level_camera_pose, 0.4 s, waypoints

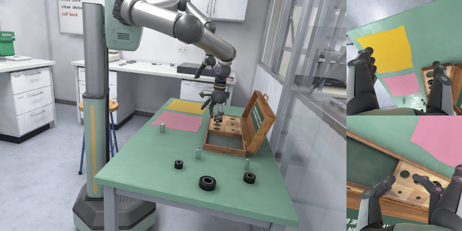R 237 374 1076, -1 100 4, -30 -4 95, 37, tips 0 -29 145, 23 103 129, 0 26 147, -23 103 129. L 249 261 1542, 0 100 0, 84 0 -54, 126, tips 0 76 145, 23 -74 147, 0 -74 147, -23 -74 147. Base. Camera 465, 3 33 94, 100 -8 0
R559593519499600504470496595037t500500500i500500500m500500500r500500500 L562565636500600500584500446126t500500500i500500500m500500500r500500500 B500500500

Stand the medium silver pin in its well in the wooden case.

R546593485499600504471496595038
